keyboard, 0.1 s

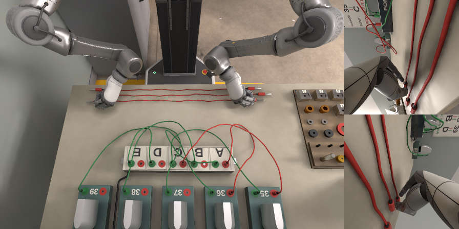R -349 828 427, -82 57 1, -2 0 -100, 8, tips 16 33 134, 17 68 135, 7 47 80, -11 44 71. L 301 827 426, 82 57 -1, 1 0 100, 8, tips 16 -33 134, 17 -68 136, 7 -47 80, -11 -43 71. Base. Camera 844, -3 92 40, 100 4 0

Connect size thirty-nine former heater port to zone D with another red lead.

R> f2 w1 x1 L> f2 w1 x1
